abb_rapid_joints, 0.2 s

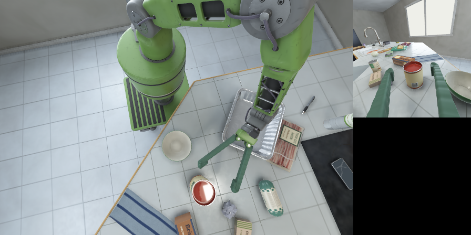R joints 52 54 102 94 -73 154, 187 -639 153, -71 -64 -30, -67 74 0, 139. Torso joints 96. Camera 51 -498 769, 5 22 -97, 97 -23 0
MoveAbsJ [51.8,53.7,101.9,93.8,-72.8,154.5], vmax, fine, tool0;
g_MoveTo 139.4;
Set_torso [96.2];

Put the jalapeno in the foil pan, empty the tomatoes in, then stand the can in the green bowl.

MoveAbsJ [51.8,53.8,101.8,93.8,-72.7,154.5], vmax, fine, tool0;
